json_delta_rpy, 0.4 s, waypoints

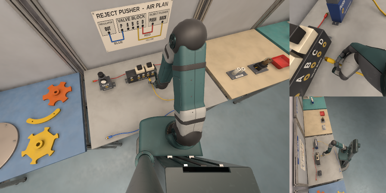R 491 126 896, 37 69 -63, 38 -73 -58, 0, tips 18 36 107, 19 51 108, 7 46 63. Base. Head 0 64. Camera 2 173 1628, 44 0 -90, 0 -100 0

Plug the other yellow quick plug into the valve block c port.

{"arm": {"position": {"x": 4.0, "y": 0.0, "z": 0.0}, "rotation": {"roll": -0.1, "pitch": -0.1, "yaw": 0.1}, "thumb": {"thumb_x": 1.1, "thumb_y": 9.3, "thumb_z": -5.0}, "index": {"index_x": 2.1, "index_y": -8.0, "index_z": -5.0}, "middle": {"middle_x": 0.0, "middle_y": -0.2, "middle_z": -0.7}}, "base": {"forward": 0.3, "left": 0.0, "turn_left": 0.0}}
